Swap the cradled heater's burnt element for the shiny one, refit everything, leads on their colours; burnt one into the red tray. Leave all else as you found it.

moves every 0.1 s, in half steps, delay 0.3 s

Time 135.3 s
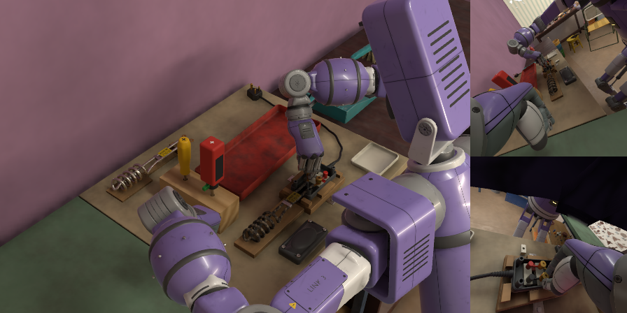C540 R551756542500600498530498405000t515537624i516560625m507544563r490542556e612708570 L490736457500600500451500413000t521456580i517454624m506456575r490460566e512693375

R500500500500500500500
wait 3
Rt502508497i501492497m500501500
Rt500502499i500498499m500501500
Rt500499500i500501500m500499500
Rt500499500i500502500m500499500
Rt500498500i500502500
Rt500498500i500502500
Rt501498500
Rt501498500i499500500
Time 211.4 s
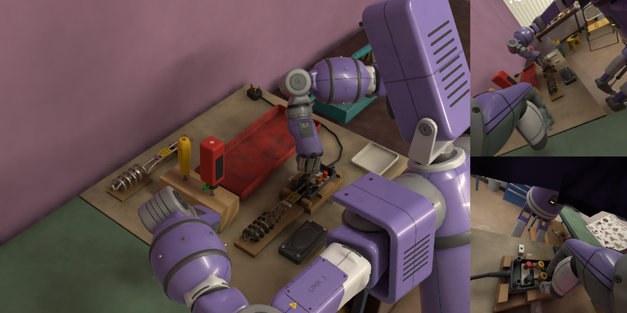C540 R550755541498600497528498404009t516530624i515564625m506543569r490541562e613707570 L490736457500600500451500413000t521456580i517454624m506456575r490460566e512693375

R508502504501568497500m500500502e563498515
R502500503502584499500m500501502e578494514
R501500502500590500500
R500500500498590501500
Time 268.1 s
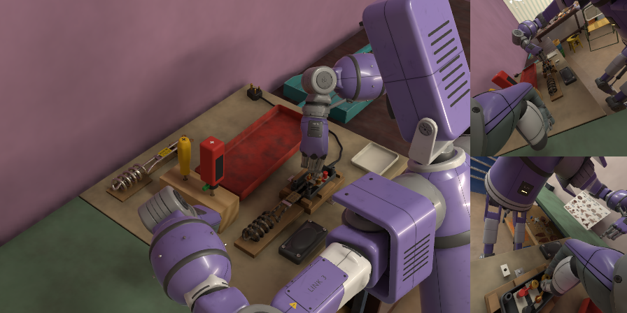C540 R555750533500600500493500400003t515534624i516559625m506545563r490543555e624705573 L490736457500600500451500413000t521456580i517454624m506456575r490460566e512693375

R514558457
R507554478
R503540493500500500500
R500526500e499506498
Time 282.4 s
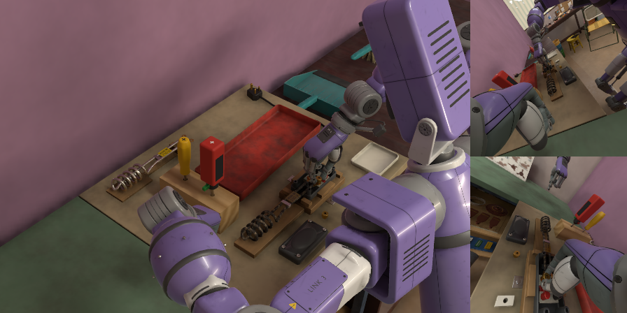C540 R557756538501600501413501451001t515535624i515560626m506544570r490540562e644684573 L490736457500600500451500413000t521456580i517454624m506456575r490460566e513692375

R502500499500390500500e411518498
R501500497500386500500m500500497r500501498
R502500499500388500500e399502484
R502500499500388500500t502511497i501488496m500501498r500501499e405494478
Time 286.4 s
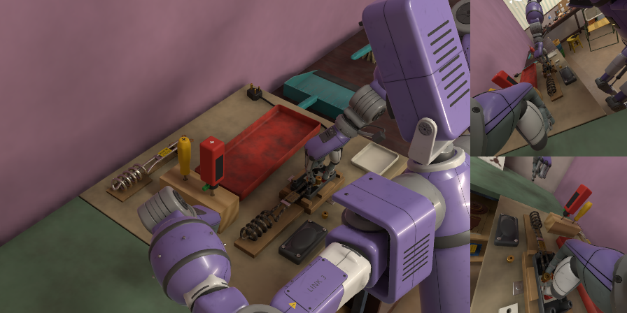C540 R558756538501600500402501480009t511530624i515564625m506544567r490542560e638667568 L490736457500600500451500413000t521456580i517454624m506456575r490460566e512693375

Rt506496501
Rt507496501
Rt507495501
Rt504501501i500496500m500500507r500499507
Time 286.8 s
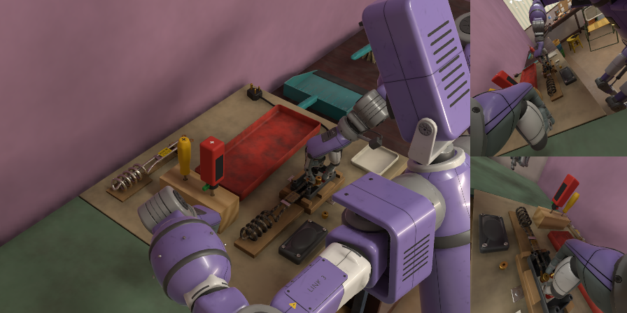C540 R557756538500600500400500499007t512531624i515564625m506543567r490542560e642677571 L490736457500600500451500413000t521456580i517454624m506456575r490460566e512693375

Rt502502501i500495500e501510502
R502502496499498498500t502502501i500495500e505516504
R502502499499492498500t502499500i500498499e507514503
R502502499500484500500t503504499i501493498r500500499e508512502
R502502499500472500500t503509497i502488496m500500497r500500497e508514502
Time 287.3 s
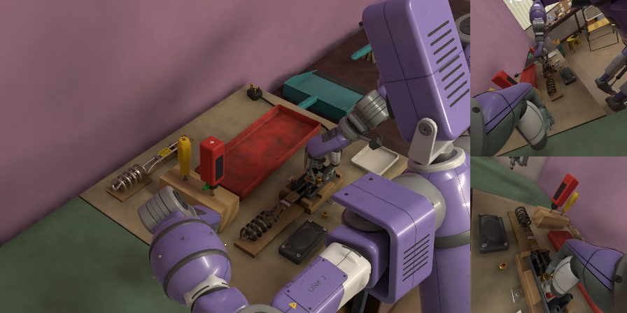C540 R557756538500600500400500499003t513534624i515561626m506543573r490540566e642677572 L490736457500600500451500413000t521456580i517454624m506456575r490460566e512693375

R502502499499460498500t503513496i503485495
R502502499499450498500t502512496m500500497r500500497e497494499
R502500499500446500500i503485495m500500497r500500497e497512502
R502500499500442500500m500500497e501544509
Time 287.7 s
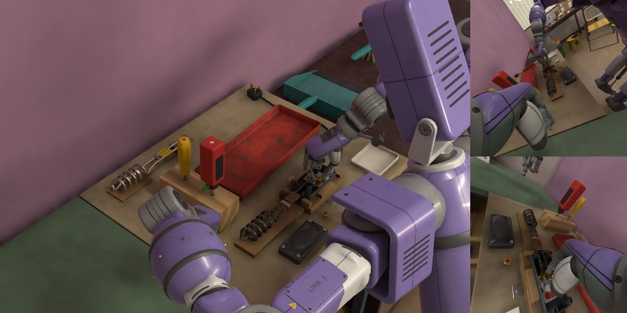C540 R557756538500600500401500483002t514535624i515560626m506544573r490541564e644680572 L490736457500600500451500413000t521456580i517454624m506456575r490460566e512693375

R502502499500432500500m500500497r500500497e496574515
R502500499499418498500m500500497r500501497e477590513
R503500498499406498500
R503500498497396499500m500500497r500501497
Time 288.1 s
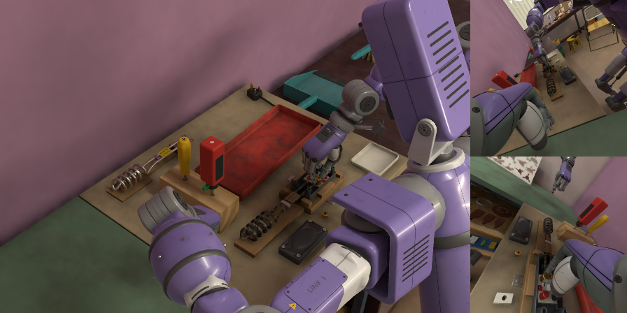C540 R557756538500600501416501446001t514536623i517560626m507544569r490541561e643683573 L490737457500600500451500413000t521456580i517454624m506456575r490460566e512693375

R502500496497388499500e413522497
R502500496499388498500m500500497r500501498
R503500498500388500500e401504483
R503502498500388500500t504510497i501488496m500501498r500501499e405494478
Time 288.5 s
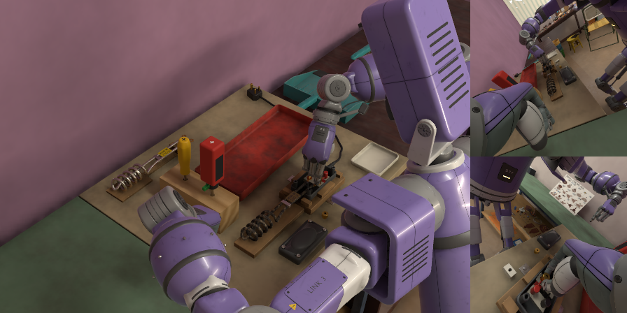C540 R557756538500600501472501404001t513535623i517560626m507544566r490542558e634697575 L490736457500600500451500413000t521456580i517454624m506456575r490460566e512693375

R504502499502386499500t504512497i501488496e409486473
R506502501502388499500t504513496
R507502503502390499500t502514496e434472471
R505502504502388499500e437442466
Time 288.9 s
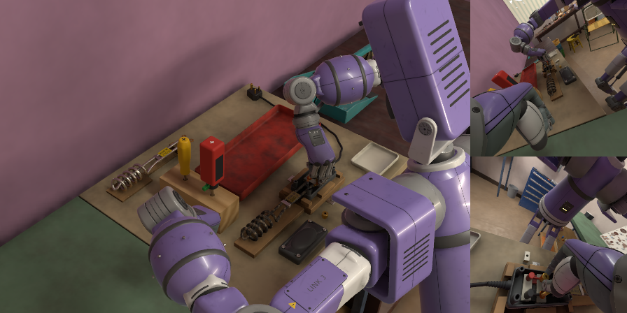C540 R557756537499600500553500415001t514535624i516558625m507544563r490543556e613698571 L490737457500600500451500413000t521456580i517454624m506456575r490460566e512692375

R505502504503400498500e452450470
R503502505502440499500
hold
R501502504503498501500
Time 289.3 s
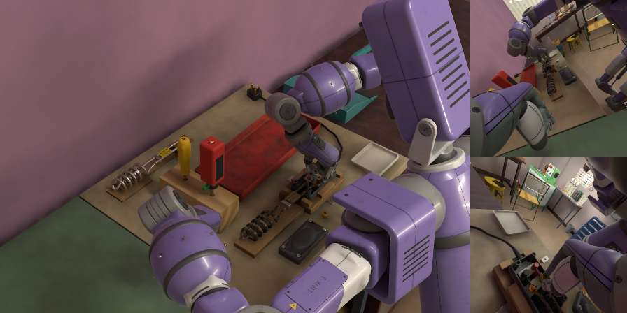C540 R557756537500600499598500482001t514535624i516558625m507545563r490543556e598691564 L490736457500600500451500413000t521456580i517454624m506456575r490460566e512693375

hold
hold
R500500500500500500500
hold
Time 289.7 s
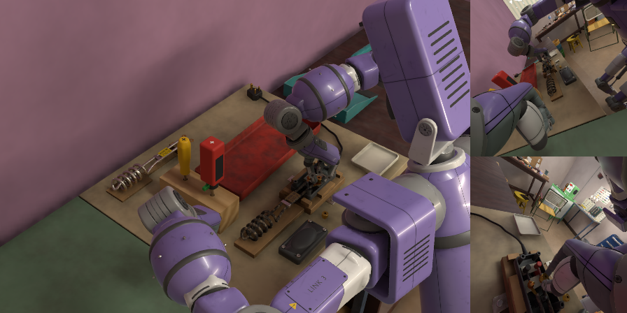C540 R558756537501600500600499500001t514535624i516557625m507545563r490543556e595689562 L490736457500600500451500413000t521456580i517454624m506456575r490460566e512693375

hold
hold
R499502503501518502500t502511496i501491497
R501502504501538502500t501504499i501497499
R501502504501564502500t500499500i500501500e522506514
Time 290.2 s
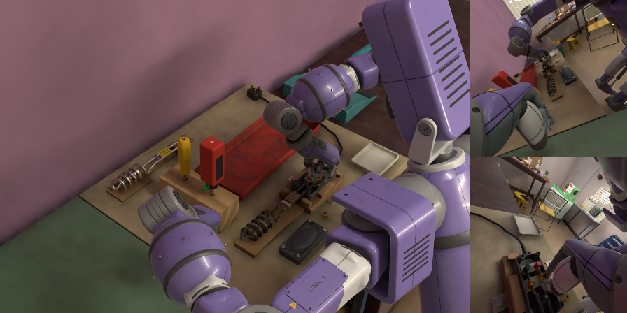C540 R558756536501600499600499500001t514535624i516557625m507545563r490543556e595689562 L490736457500600500451500413000t521456580i517454624m506456575r490460566e512693375

R499502503500586500500
R499502503500598500500t502499500i499502500e550510526
R499502503500604500500t502498500i499503500
R498502501500600500500t502498500i499505501e567502527
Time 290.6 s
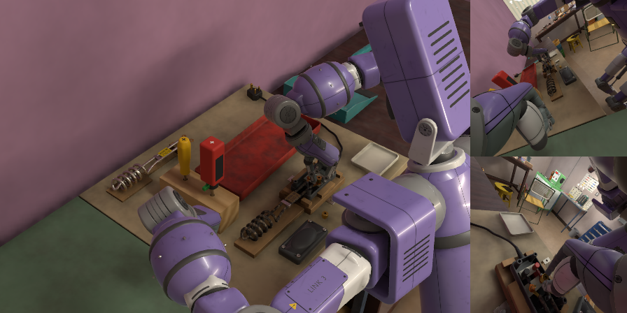C540 R557756537500600500596500473002t512534624i516558625m507545563r490543556e597690563 L490736457500600500451500413000t521456580i517454624m506456575r490460566e512693375

R497502499500600500500t502498500i499506501
R497502499500602500500i499506501e584496523
R499504503498604501500
R499502503498604501500e591484512
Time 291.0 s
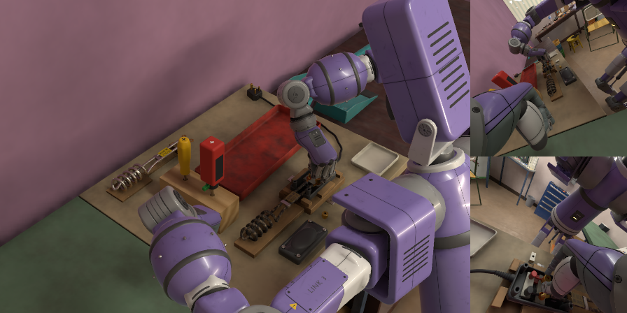C540 R558756537501600501554500416006t513531624i516559624m507545563r490543556e609691569 L491736457500600500451500413000t521456580i517454624m506456575r490460566e513693375

R501502502500604500500i499504501
R500500500501602502500i500501500m500500502r500499502e578464497
R500500500501598502500i500499500r500498505
R502498499498580501500
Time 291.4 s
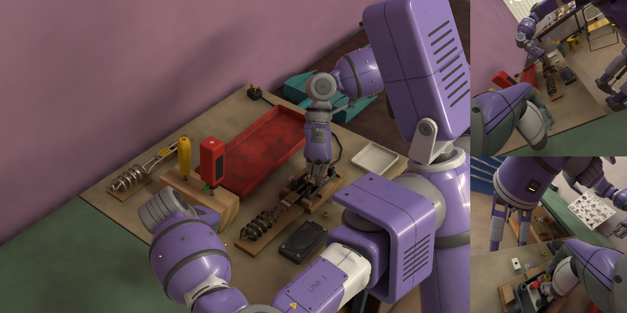C540 R557756538501600500482501402010t514530624i515564625m507545563r490543556e627689573 L490736457500600500451500413000t521456580i517454624m506456575r490460566e512692375

R501498502499560503500t504497501m500500502e518448488
R501502502500550500500
R501500502500548500500t502496501m500500502
R503502498500546500500t501496501m500500502e498474489
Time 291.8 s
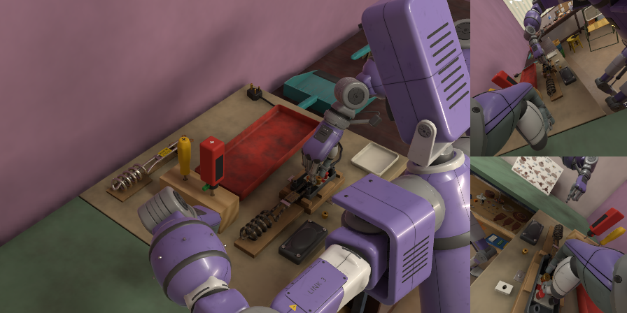C540 R557756538501600501423501436008t513532624i515565625m507545564r490541560e640681572 L490736457500600500451500413000t521456580i517454624m506456575r490460566e512693375

R502500496500546500500e519522506
R502500499500548500500t501499500m500499503r500500501e526556516
R503500501500550500500m500500502e520562515
R502500499500538500500m500500502
